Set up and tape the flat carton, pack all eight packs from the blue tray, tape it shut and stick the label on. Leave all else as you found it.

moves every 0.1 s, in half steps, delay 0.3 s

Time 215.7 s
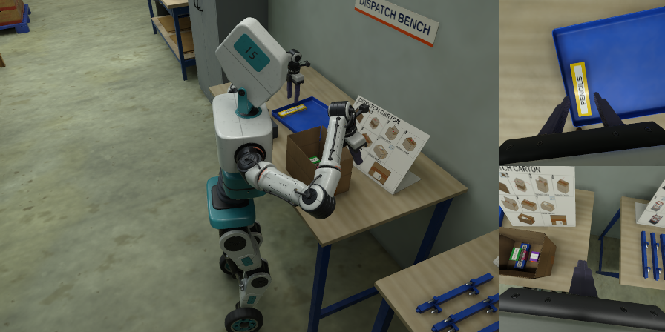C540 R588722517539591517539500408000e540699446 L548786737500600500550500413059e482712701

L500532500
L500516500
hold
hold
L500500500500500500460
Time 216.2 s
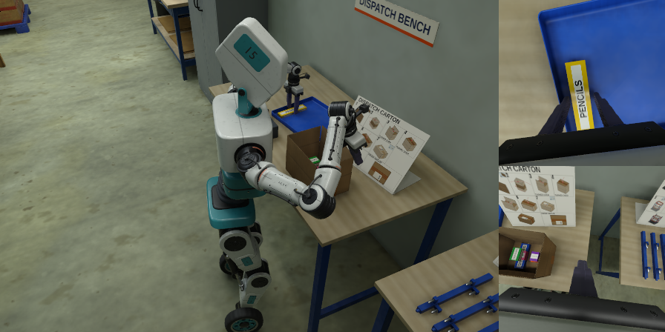C540 R588722518539591517539500408000e540699445 L548802736500600500550500413059e485714701

L500500500500500500460
L500500500500500500460
hold
L500500500500500500460
L500500500500500500490
L500500500500500500490
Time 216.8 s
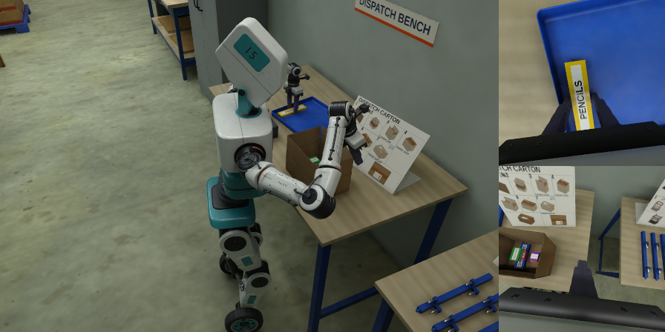C540 R588722517539591517539500408000e540699445 L548803737500600500550500413044e485715701

L500500500500500500490
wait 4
L500462498
L501426494500502500500
L505418471500508500500
L509428444498516500500
L515438419498522500500
L518444398500528502500
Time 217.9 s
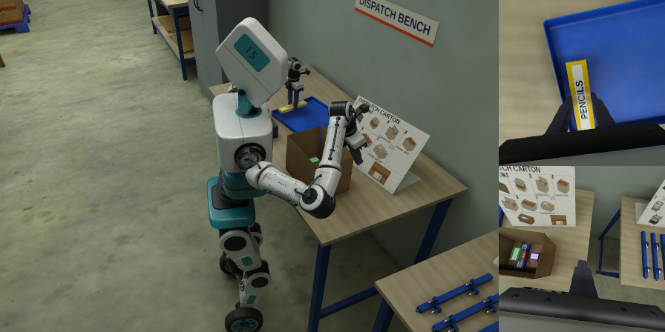C540 R588722518539591517539500408000e540699446 L549793735500600500549500413044e483714701

L519446390500530502500
L519448388498530500500
L519448388496530501500
L519446388496532501500
L519446388498532502500
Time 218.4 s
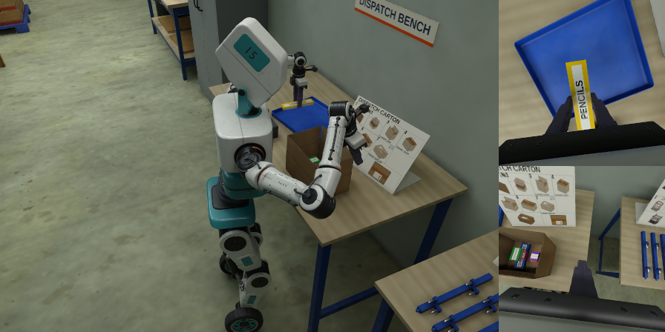C540 R588722517539591517539500408000e540699446 L553776710500600502527501404044e478713702

L519448388498530502500e545464491
L521448387498530500500
L519448388498532500500
L517452388498534500500
L516458386498534500500
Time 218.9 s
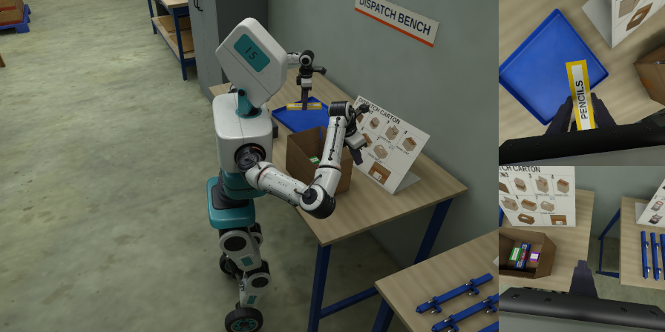C540 R588722517539591516539500408000e540699446 L558761680500600501498501400044e486707700

L514466384498536500500
L512472383498538500500e565458463
L509478381498542500500e564456457
L507486379498544500500e569462449
L507494377498546500500e570472444
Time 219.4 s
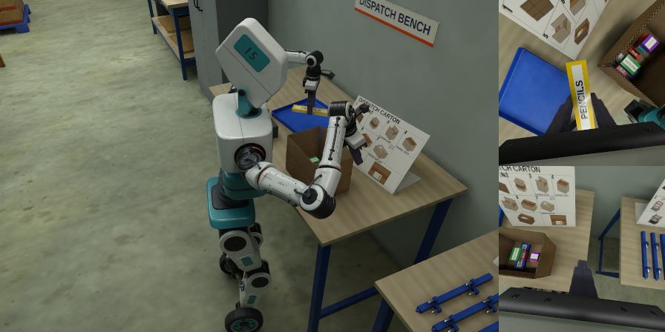C540 R588722518539591516539500408000e540699446 L562749648500600501465501406044e502696694

L505498378498548500500e571476436
L505498376498548500500e570480430
L505500376498548500500e569484422
L503500376498548500500e563486415
L502500386498544500500e554490417
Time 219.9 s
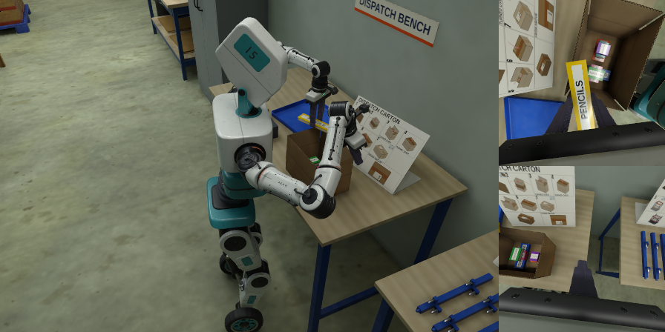C540 R588722518539591516539500408000e540699445 L564747615500600501428501430044e521686679

L503500431498528498500
L502500477
hold
hold
hold
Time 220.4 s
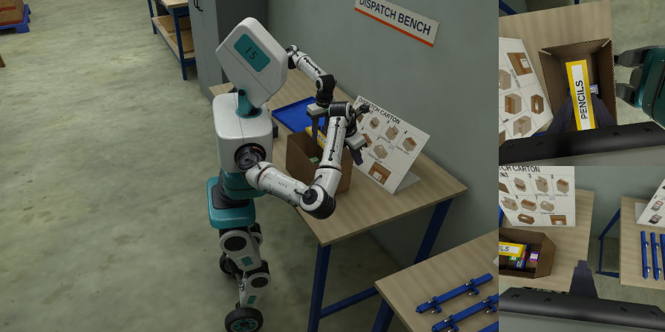C540 R588722517539591517539500408000e540699445 L565747588500600501408500460044e537683658

hold
L500548500
L502596500
L502612500e519546503
L502608498e518544499
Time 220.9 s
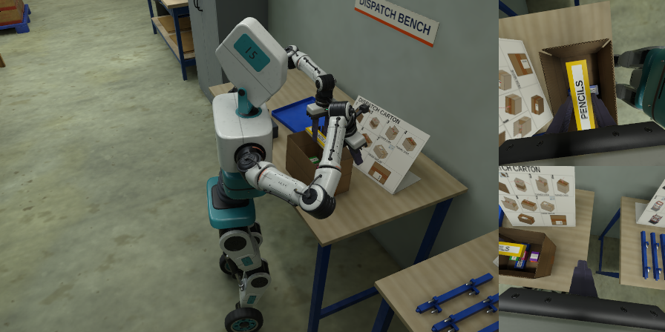C540 R588722517539591517539500408000e540699445 L565748588501600500408500460044e537683658

L500600498e518544497
L500588498e514540498
L500560500
L500532500500500500513
L500514500
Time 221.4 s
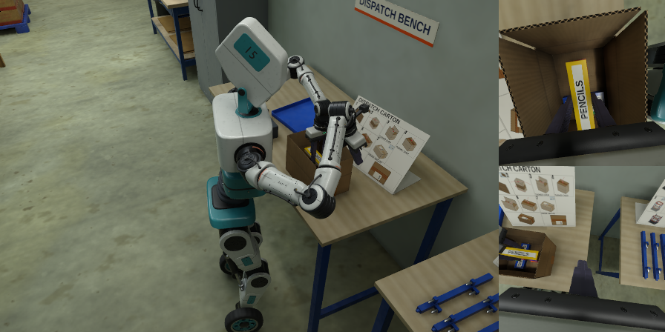C540 R588722517539591517539500408000e540699445 L565778588500600500408500460044e542695658

L500504500
hold
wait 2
L500450500
L500400500
L500380500e480440501
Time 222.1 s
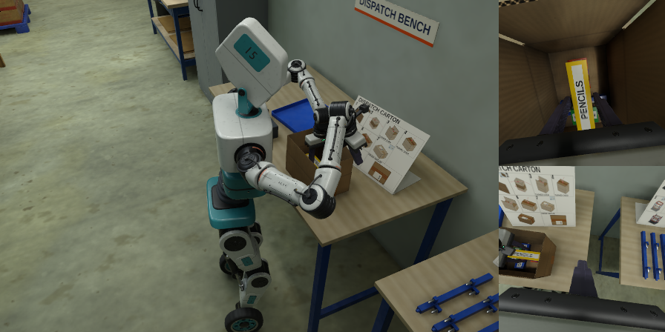C540 R588722518539591517539500408000e540699446 L565784588500600500408500460057e543700658

L501378504500498500500e476440502
L501386516497490496500e468450515
L502400536495478493500e457462537
L506420566490462487500e440474566
L510440591485448482500e419490590
